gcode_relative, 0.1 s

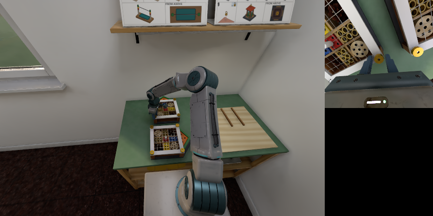R 576 160 95, 0 0 -100, -93 38 0, 35. Base. Camera 4 144 772, 69 -5 -72, -7 -100 0

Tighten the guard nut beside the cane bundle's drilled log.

G91 G1 X0.8 Y0.6 Z-0.3 A0.0 B0.1 C11.2 S35.2
